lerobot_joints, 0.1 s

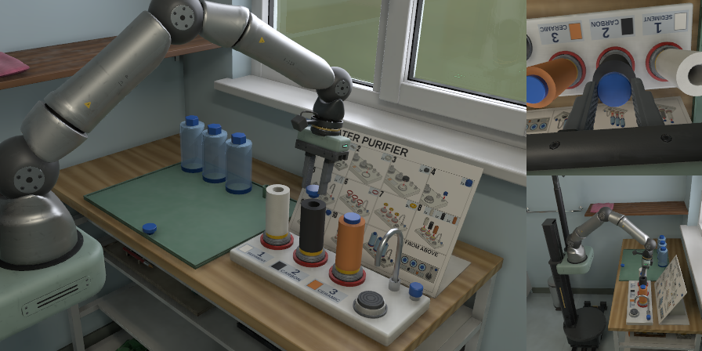R joints 17 45 -9 77 1 69 -26, 565 -241 217, -21 0 -98, -1 100 0, 35. Torso joints 574. Base. Camera -341 -938 765, 66 62 -42, 69 -72 2
{"j1.pos": 17.3, "j2.pos": 44.6, "j3.pos": -9.0, "j4.pos": 77.0, "j5.pos": 1.3, "j6.pos": 69.5, "j7.pos": -25.6, "grip.pos": 32, "t1.pos": 574.4, "forward.pos": 0.0, "left.pos": 0.0, "turn_left.pos": 0.0}

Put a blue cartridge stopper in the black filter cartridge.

{"j1.pos": 17.5, "j2.pos": 44.9, "j3.pos": -8.8, "j4.pos": 77.8, "j5.pos": 1.5, "j6.pos": 68.0, "j7.pos": -25.7, "grip.pos": 27, "t1.pos": 574.4, "forward.pos": 0.0, "left.pos": -0.1, "turn_left.pos": 0.0}
